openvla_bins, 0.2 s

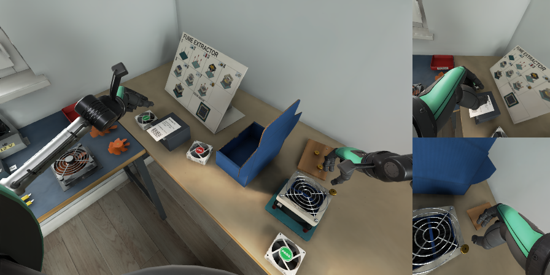R 382 110 609, 0 67 74, 0 -74 67, 30, tips 18 22 125, 24 67 126, 6 67 125, -10 40 66, -21 39 59. L -188 -116 638, 57 3 82, 68 55 -49, 8, tips 15 -31 124, 15 -63 125, 7 -44 74, -10 -40 66, -21 -39 60. Base. Head 15 48. Camera 650, 0 -66 -75

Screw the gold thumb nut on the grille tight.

138 115 162 127 138 140 66 128 128 127 128 128 128 128 128 128 128 128 128 128 128 128 128 128 128 128 128 128 21 128 128 128 128 128 128 128 128 128 128 128 128 128 128 128 128 128 128 128 128
